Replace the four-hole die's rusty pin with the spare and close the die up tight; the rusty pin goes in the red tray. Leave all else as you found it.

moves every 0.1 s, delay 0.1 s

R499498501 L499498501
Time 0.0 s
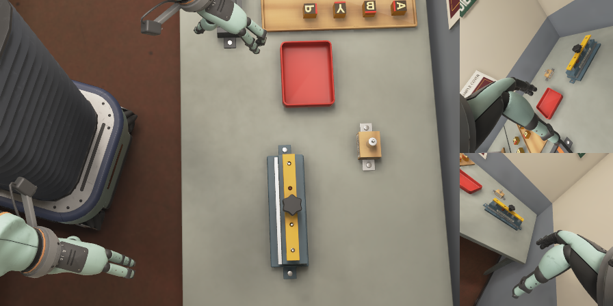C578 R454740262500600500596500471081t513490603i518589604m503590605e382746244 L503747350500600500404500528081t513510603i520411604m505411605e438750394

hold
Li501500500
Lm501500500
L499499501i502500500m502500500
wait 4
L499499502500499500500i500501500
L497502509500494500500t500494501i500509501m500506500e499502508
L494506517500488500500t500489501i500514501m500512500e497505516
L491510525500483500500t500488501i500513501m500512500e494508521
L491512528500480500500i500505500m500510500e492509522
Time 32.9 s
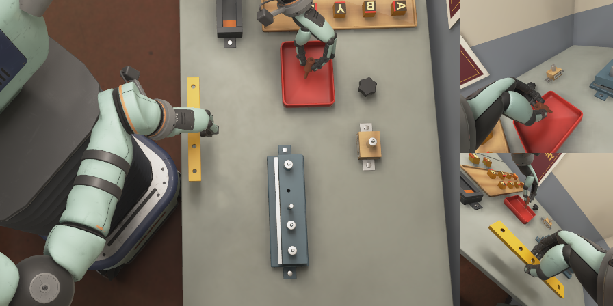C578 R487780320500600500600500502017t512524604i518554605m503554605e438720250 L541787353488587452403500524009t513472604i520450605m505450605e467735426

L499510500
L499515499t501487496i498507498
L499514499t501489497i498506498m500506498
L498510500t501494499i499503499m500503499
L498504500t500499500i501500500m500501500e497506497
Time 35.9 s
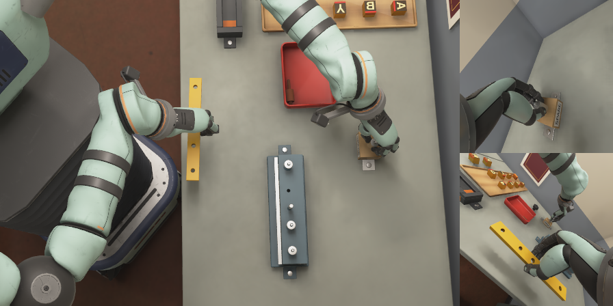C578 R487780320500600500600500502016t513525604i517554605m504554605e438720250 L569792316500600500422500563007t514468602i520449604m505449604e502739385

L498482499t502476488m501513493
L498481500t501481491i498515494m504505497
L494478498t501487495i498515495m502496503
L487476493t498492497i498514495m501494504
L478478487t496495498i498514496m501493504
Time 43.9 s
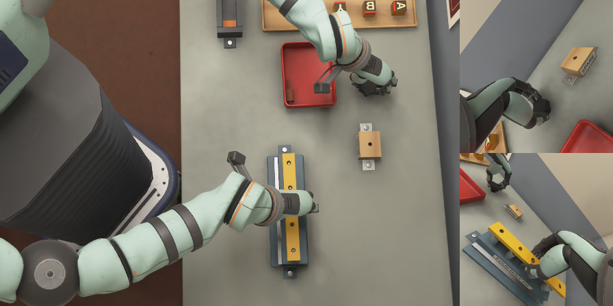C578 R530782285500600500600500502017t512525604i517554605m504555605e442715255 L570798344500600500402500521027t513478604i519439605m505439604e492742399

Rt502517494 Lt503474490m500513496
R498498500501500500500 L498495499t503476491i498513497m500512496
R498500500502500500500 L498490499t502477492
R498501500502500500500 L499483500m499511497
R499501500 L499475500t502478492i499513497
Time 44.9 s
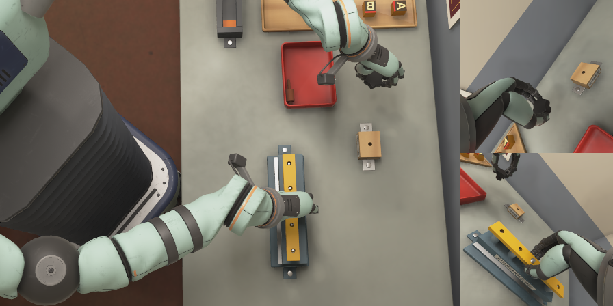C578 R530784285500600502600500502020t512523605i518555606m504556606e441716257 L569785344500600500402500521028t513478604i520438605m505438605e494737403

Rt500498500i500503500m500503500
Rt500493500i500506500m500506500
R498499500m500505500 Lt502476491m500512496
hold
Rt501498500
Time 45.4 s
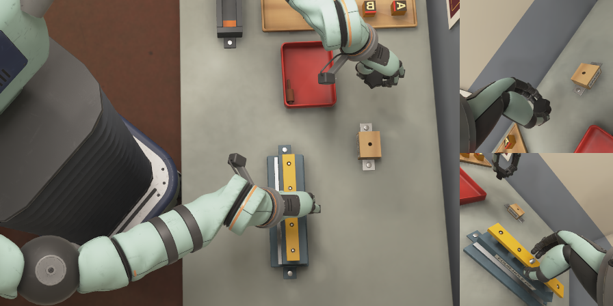C578 R530784285500600502600500502031t512518604i518561605m504561606e441716257 L569784344500600500402500521027t513478604i520439605m505438605e495737403

R498493500 L497494497
R498485500 L493488492t502477492i498513497m500511497
R495478501500502500500 L488482484500498500500
R489474503500505500500e501483483 L483477475500497500500
R479476509500508500500 L477478467500497500500
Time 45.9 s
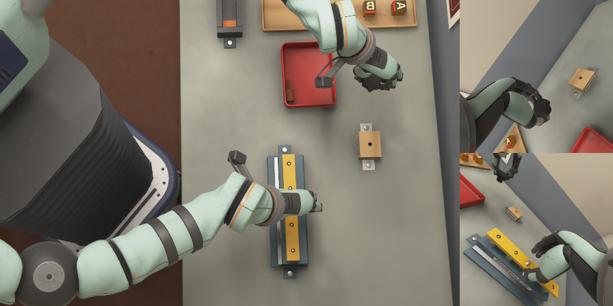C578 R530779286500600502600500500034t513516604i518562605m504562606e442714254 L567780341500600500402500519028t513478604i520439605m506438605e495737402

R467483516500509500500 L472483460500497500500
R459489521500509500500 L470488456500497500500
R454493524500509501500 L470493455500496500500
R452496525499510501500e499499497 L470497455500496500500
R452497525499510501500e501499502 L469498455500497500500
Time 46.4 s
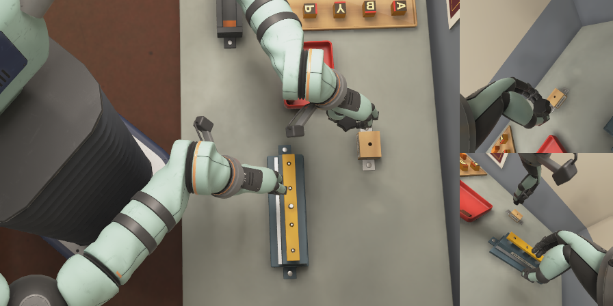C578 R512771295501600502599499484034t513516604i518562605m504563606e440709243 L553773319500600500401500513028t513478604i519439605m506438605e497744388

R452496526499510501500e502501507 L469498455500497500500
R452496526499510501500e504502511 L469498455500497500500
R454497524500509501500e505502514 L471498457500497500500e493510457
R460497521500508501500 L474499461500498500500e492506462
R468497517499506501500 L479501470500498500500e492504471
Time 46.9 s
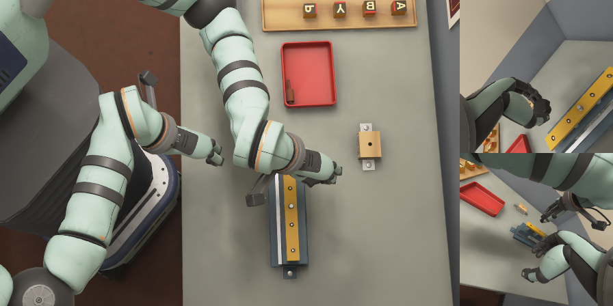C578 R487770308501600501594499466034t513516604i518562605m504563606e441709247 L536773295500600500400500506028t513478604i519439605m506438605e493752365

R477498512499504501500 L486505481499498500500
R487499507500503501500 L492505490
R494499503 L497501497
hold
hold
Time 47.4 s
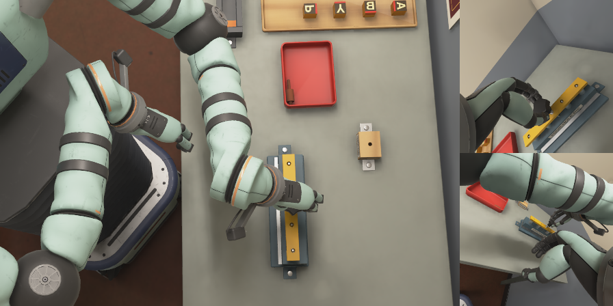C578 R477769314500600500591500459034t513516604i518562605m504563606e443709252 L530775285500600500400500504028t513478604i519439605m506438605e490753356

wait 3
R499499500
L499498500501499500500
R499499500
L498498499500500500500
hold
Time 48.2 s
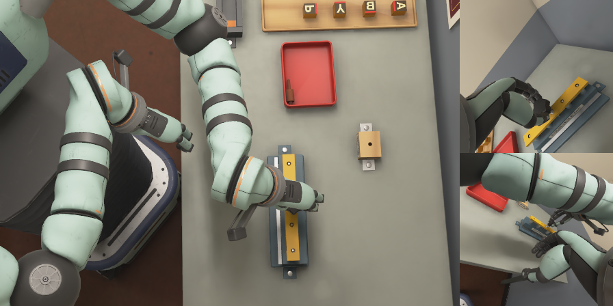C578 R477769314500600500591500459034t513516604i518562605m504563606e443709252 L530775285500600500400500503028t513478604i519439605m506438605e490754355

L498499500
L498501500
L498503501
L498504501
L499504500
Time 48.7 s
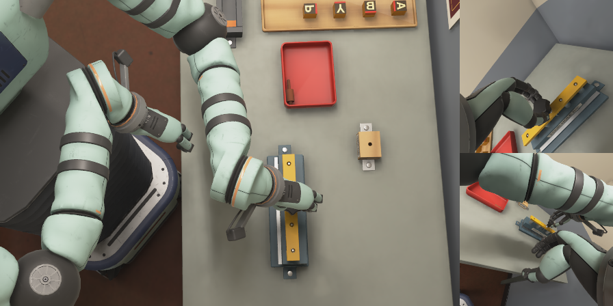C578 R477769314500600500591500459034t513516604i518562605m504563606e443709252 L530776285500600500400500504028t513478604i519439605m506438605e490754356

hold
hold
hold
L499500500500514500500
L499500500500529500500
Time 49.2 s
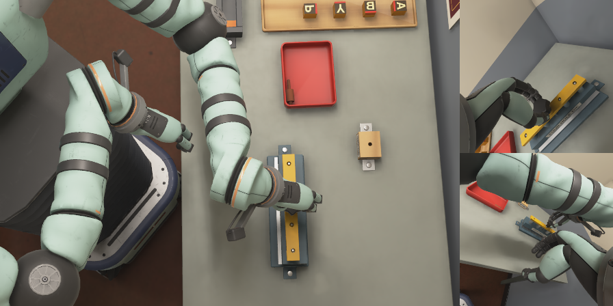C578 R477769314500600500591500459034t513516604i518562605m504563606e443709252 L530777285500600500400500507028t513479604i519439605m506438605e490754356

L499500500500540500500
L500500499500549501500
L499500499500553501500
L499500499500553501500
L499501499500553501500
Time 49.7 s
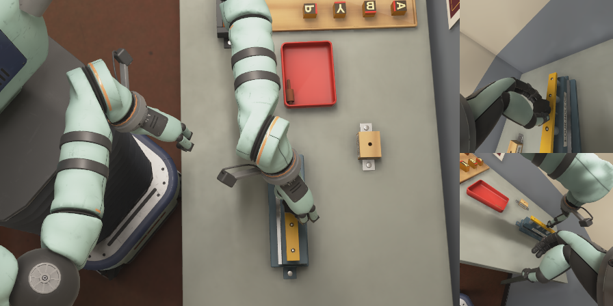C578 R477769314500600500591500459034t513516604i518562605m504563606e443709252 L530778285500600501439499579028t513479604i519439605m506439605e503741375

L498500499499553501500
L498500499499550501500
L499500499499548500500t503481494i500509498m499508497
L497500497500545500500t501493499i500503500m500503500
L495500495500541500500t499500500i500499500m500499500
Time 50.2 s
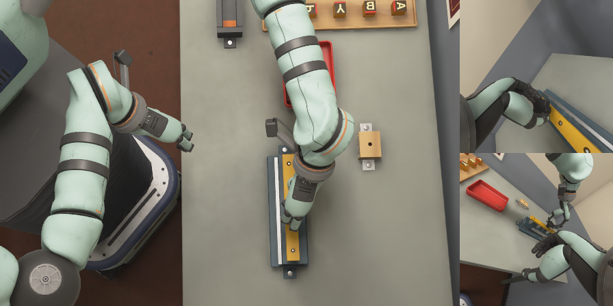C578 R477769314500600500591500459034t513516604i518562605m504563606e443709252 L530778285501600500529500596028t513480604i519439605m505439605e511729375

L494500494500537501500t499500500i500498500m501498500
L494499494500531501500t499499499i500497500m500496500
L498499489500514500500t499498499i500496500m500496500
L500499483500497500500t498501499i500494500m500494500
L497498481500489500500i500496500m500496500
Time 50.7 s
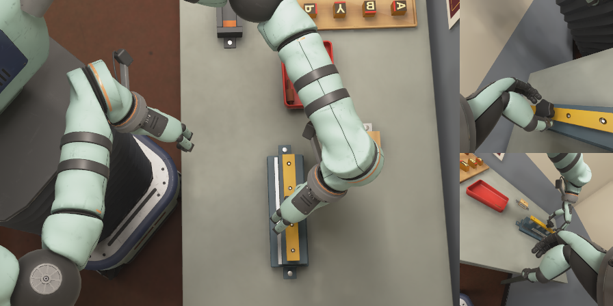C578 R477769314500600500591500459034t513516604i518562605m504563606e443709252 L529778282500600500569500572042t514491605i519436605m506436605e513727360

L493499482500488500500m500498500
R498498500 L489499486499488500500t501492500i501500500
L486498492499487500500t503490500
L486498499500487500500t507490501
L486499505500487500500t511492501
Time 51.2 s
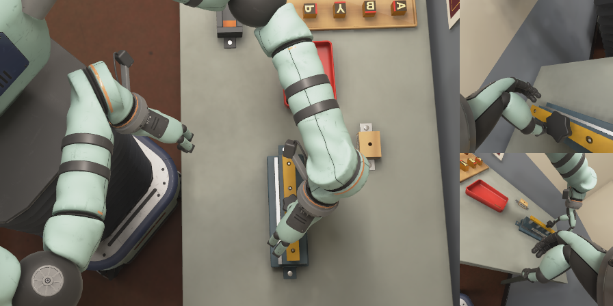C578 R478769314500600500591500459034t513516604i518562605m504563606e443709252 L527778275500600500551500586042t504488603i520433605m506433605e512729360

L490500510500486500500t512498501
L495500514499487500500t511503501
L503500515499487500500t507507501
L509501513500487500500t504509501
L513501508500487500500t499511501
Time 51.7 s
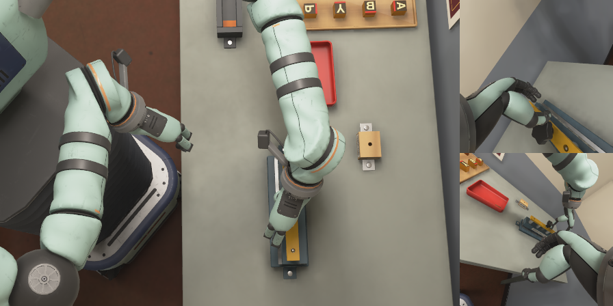C578 R477769314500600500591500459034t513516604i518562605m504563606e443709252 L524778280500600500529500596034t520479604i520433605m506433605e512730370

L515500504500487500500t496511501
L516499499500488500500t495510501
L516499494500488500500t493506501
L512499489500487500500t492500500
L507498486500487499500t491495500
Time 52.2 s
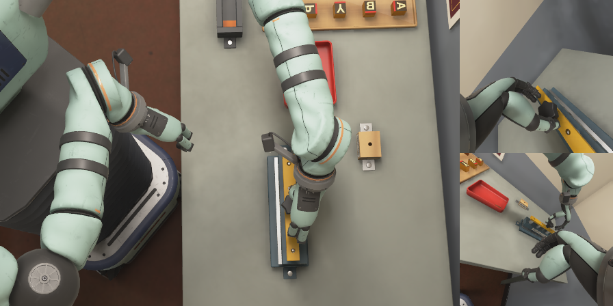C578 R477769314500600500591500459034t513516604i518562605m504563606e443709252 L533778281500600500505500600053t521499605i520433605m506433605e512729372

L501498485500488499500t490489500
L495498485499488500500t493485500
L489498488499487500500t499484500
L485498493500487499500t506484500
L485498501500487500500t512489501
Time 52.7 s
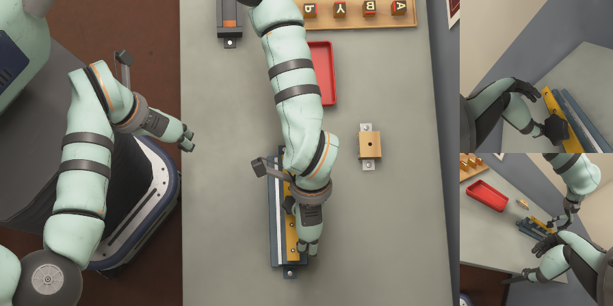C578 R478769314500600500591500459034t513516604i518562605m504563606e443709252 L533778275500600500482500598042t499488602i520433605m506433605e512730368

L486499508500487500500t513496501e493510510
L491500514500486500500t512505502
L497501517500486500500t510511503
L504501517500487500500t506516503
L510501515500487500500t500518503
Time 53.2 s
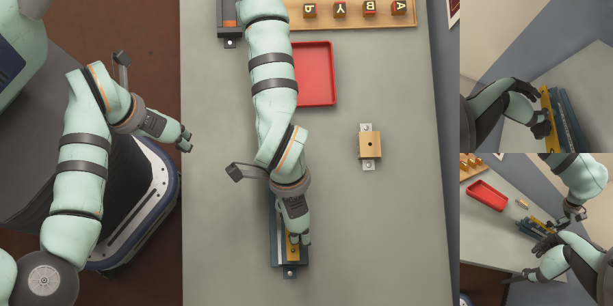C578 R477769314500600500591500459034t513516604i518562605m504563606e443709252 L529778279500600500459500591029t520475603i520433605m506433605e509733373

L514501511500487500500t496516501
L514500508500488499500t494513501
L501499507500493499500t492505500
L487498506t492499500
L486498504t492495500
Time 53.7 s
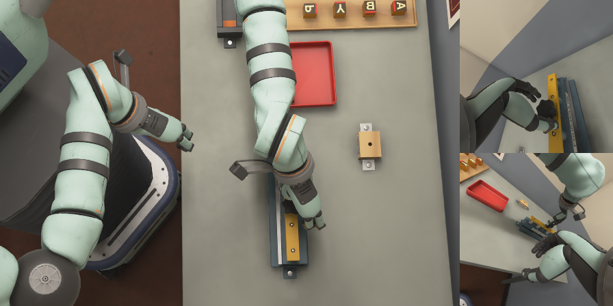C578 R477769314500600500591500459034t513516604i518562605m504563606e443709252 L532779284500600500443500582050t518496605i520433605m506433605e508735376

Lt495493500
hold
hold
L501499494
L504499489500499500500
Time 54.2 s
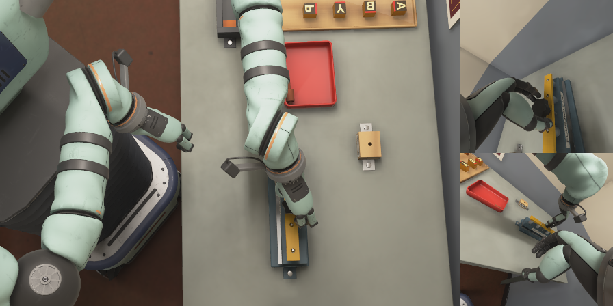C578 R477769314500600500591500459034t513516604i518562605m504563606e443709252 L530778285500600500443500582043t512489605i520433605m506433605e507735378

L508498495500496500500
L511498502500493500500
L514499503500491499500t499493499
L515499499500491499500t499491499
L513498493500491500500t499489499
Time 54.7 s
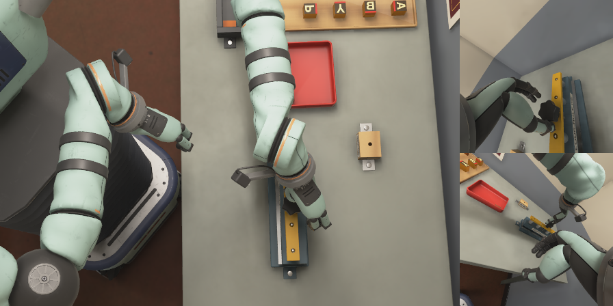C578 R477769314500600500591500459034t513516604i518562605m504563606e443709252 L535779284500600500434500575050t512496604i520433605m506433605e507736375

L508498489500491500500t501488500
L502498486500491499500t504488500
L496498486500491499500t507490500
L490498489500490500500t509493500
L486499493500490500500t510500501
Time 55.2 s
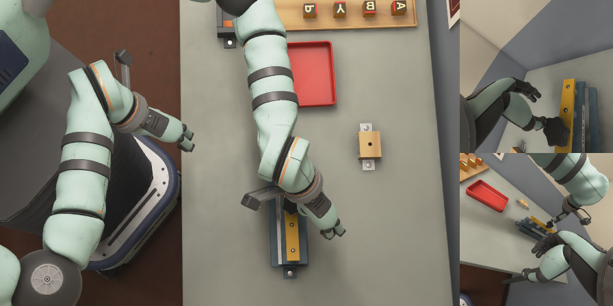C578 R478769314500600500591500459034t513516604i518562605m504563606e443709252 L539779278500600500423500563034t508479603i520433605m506433605e507737367

L484500500500491500500t509505501
L485500506500491499500t506509502
L488500511500490499500t502512502
L492500515500490500500t498513502
L498499516500491500500t495512501
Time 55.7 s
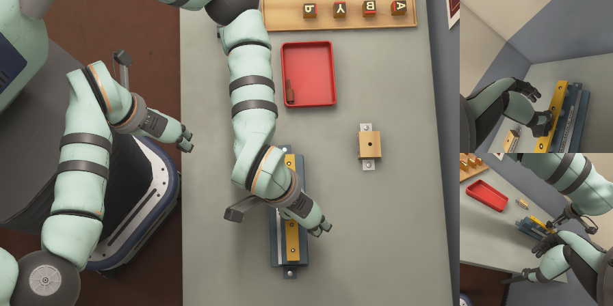C578 R477769314500600500591500459034t513516604i518562605m504563606e443709252 L533779280500600500413500549036t521482604i520433605m506433605e503742365

L503499516500491500500t494510500
L508499514500491500500t492506500
L512499511501491499500t491501499
L514499506501491499500t490496499
L514499500500491500500t492492499
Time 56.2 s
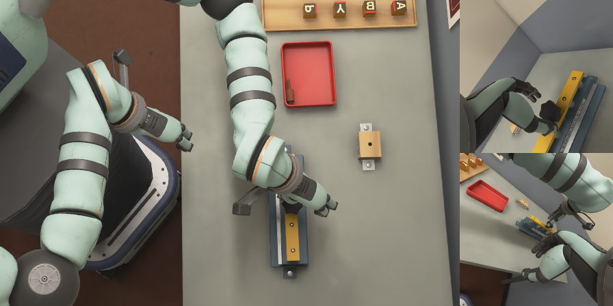C578 R477769314500600500591500459034t513516604i518562605m504563606e443709252 L536779287500600500406500533054t515499604i520433605m506433605e502744368

L511499494500491500500t496489500
L507498490500491499500t501489500
L502498487500491499500t506489501
L495499486500490500500t510491501e497501480
L489499488500490500500t513496501
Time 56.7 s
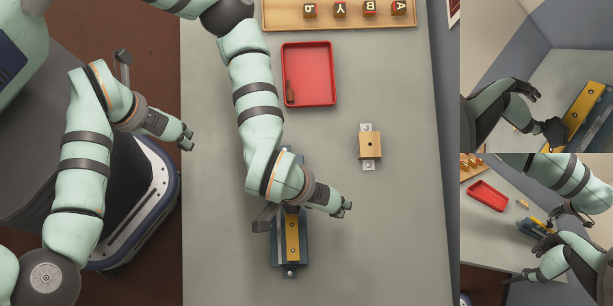C578 R478769314500600500591500459034t513516604i518562605m504563606e443709252 L541779284500600500401500517038t501483603i520433605m506433605e501744361

L484500492500491500500t513503502
L482500499500491500500t512510502
L482500506500490499500t508515503
L486500512500490499500t502518502
L491500516500491499500t497516501
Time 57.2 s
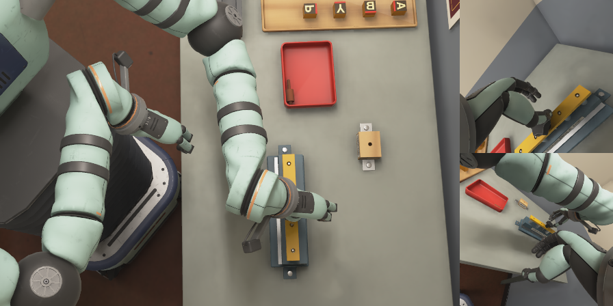C578 R477769314500600500591500459034t513516604i518562605m504563606e443709252 L534779282500600500400500499035t521481604i520433605m506433605e496748354

L497500517500491500500t496512500
L500499515501492500500t492507500
L494498502501495500500t490501500
L486498490t492497501
L489498490t495494500
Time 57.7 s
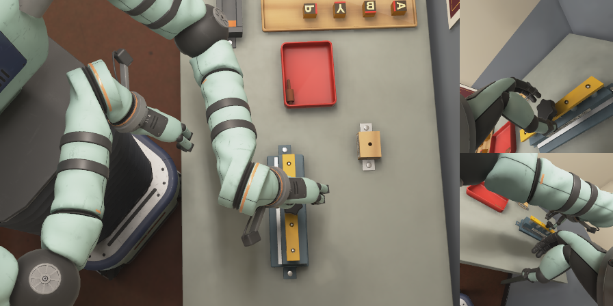C578 R477769314500600500591500459034t513516604i518562605m504563606e443709252 L532779287500600500401500486051t515496604i520433605m506433605e491753355

L495498496t498493500
hold
Lt500496500
L499498500500499500500i500503500m500502500
L498498500500493500500t500493500i500508500m500508500e497501492
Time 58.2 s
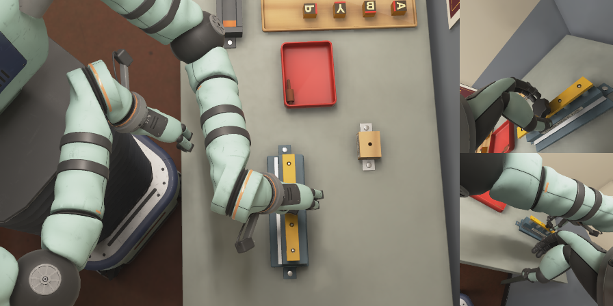C578 R477769314500600500591500459034t513516604i518562605m504563606e443709252 L530779285500600500401500486043t512489604i520433605m506433605e489754352

L498499500500487499500t500489500i500505500m500510500
L498499499500488499500t500493500i500505500m500504500
L498498499500492500500t500496500i499500500m500499500
L498498500500496500500t501494499i499505499m499504499
L499498500500501500500t503477493i498513497m499513496
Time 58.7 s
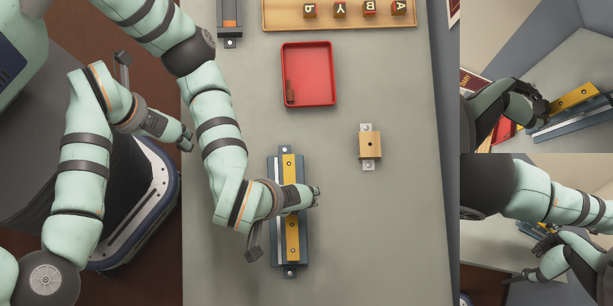C578 R477769314500600500591500459034t513516604i518562605m504563606e443709252 L530779285500600500405500469031t512482605i520438606m506438605e485755347

L499498500500513500500t505464484i498521494m499521492
L499498500500527500500t505461481i498522493m499522491e527488533
L499498500500539500500t505461480i498523492m499522490
L499498500500547500500t505461480i497523492
L499498500500550500500
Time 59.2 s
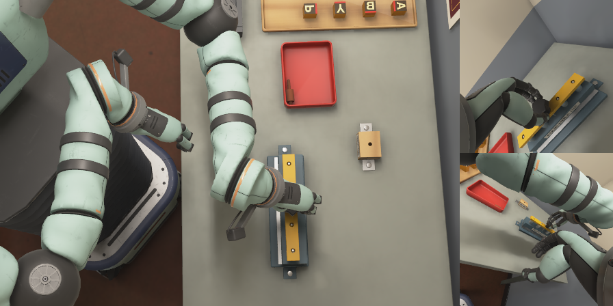C578 R477769314500600500591500459034t513516604i518562605m504563606e443709252 L530779285500600500401500515026t513479604i521440605m504441605e495750359

L499498500500551500500
L498498500500551501500t503462481i497522493m501521491
L498498500499551501500
L498498500499551501500t502464483i497522493m500520492
L498498499499551500500i497521493m498519492
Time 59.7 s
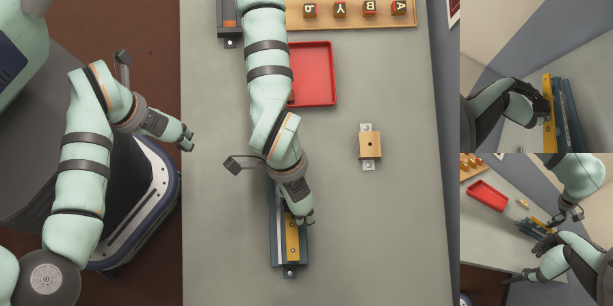C578 R478769314500600500591500459034t513516604i518562605m504563606e443709252 L530779285500600501455499589026t515479604i521440605m507441605e508734378

L497498499500551500500t500466484i497520493m498518492
L497498500500550500500t498466485m499516493
L498498500499545500500t495468485i497517494
L497497500499538500500t493468485m500516493
L497497500499523500500t490468485i497518494
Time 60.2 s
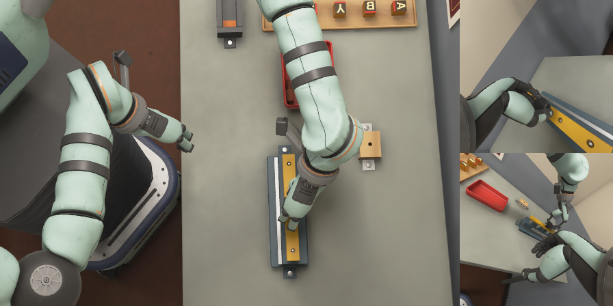C578 R477769314500600500591500459034t513516604i518562605m504563606e443709252 L530779285500600500541500591023t523478604i520441605m503444604e513726373

L497497500500509500500t488468485m502516493
hold
Lt486467485i499519494
L497497500500500500500t491472489i499515496m501512495
L497497500500493500500t495491498i500505499m501504499
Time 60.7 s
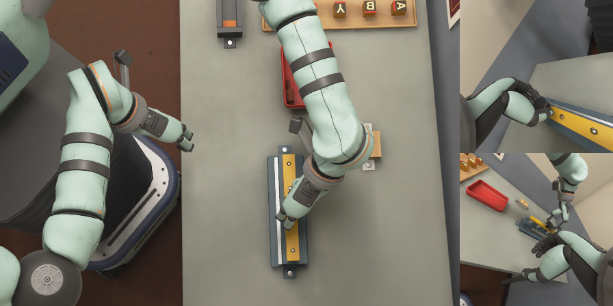C578 R477769314500600500591500459034t513516604i518562605m504563606e443709252 L530779285500600500552500586022t524477603i519442605m503444604e514726369

L497497500500487500500t500501500i499499500m499500500
L498497500500486500500i499498500m500499500
L498495500500487500500t501501500i499498500m500498500
L498488500500492500500t501501500i500498500m500498500
L498480501500495500500t499506500i500495500m500495500
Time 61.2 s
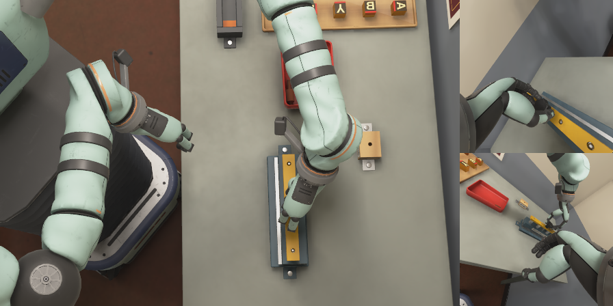C578 R477769314500600500591500459034t513516604i518562605m504563606e443709252 L530778285500600500532500595028t524480604i519439605m502441605e513726373

L496471503500489499500t494510500i501491500m501490500
L491466507500480500500t492509500i501493500m502492500
L481467515500475500500t492506500i501497500
L474472522500474500500t494502500m502498500e496483534
L471479525500476501500e493487531
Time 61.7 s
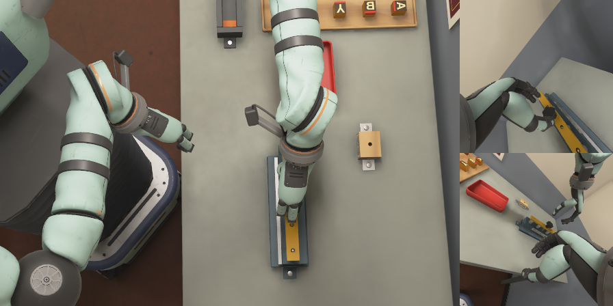C578 R477769314500600500591500459034t513516604i518562605m504563606e443709252 L525763290501600500500500600046t516490604i520431605m504432605e515716383

L471484524500479501500e493488526
L477489518500484501500t499500500e495491518
L485493511500489501500e497495510
L492496505e499497504
hold
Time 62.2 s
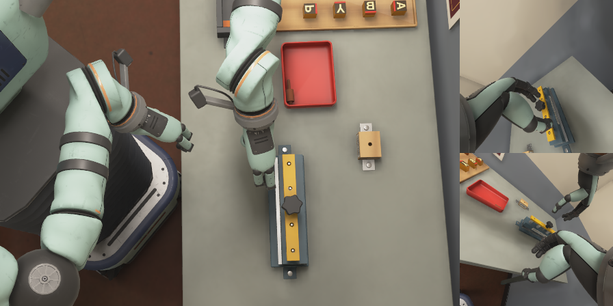C578 R477769314500600500591500459034t513516604i518562605m504563606e443709252 L513756300501600500470501595046t514490604i520432605m505431605e512711396

L498499500500500500500
hold
hold
hold
hold
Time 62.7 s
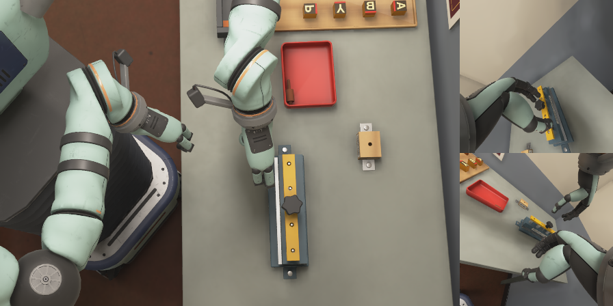C578 R477769314500600500591500459034t513516604i518562605m504563606e443709252 L513757300500600500469501595046t513490604i520432605m505431605e512710396

hold
hold
hold
hold
hold
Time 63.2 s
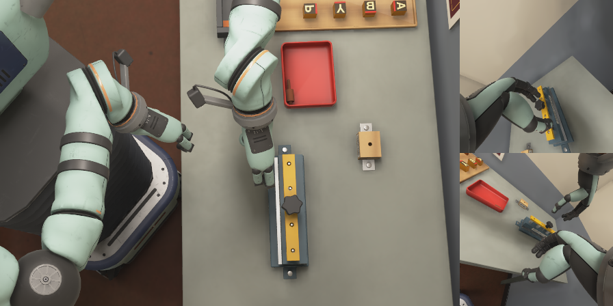C578 R477769314500600500591500459034t513516604i518562605m504563606e443709252 L513757300500600500469500595046t513490604i520432605m505431605e512710396

done
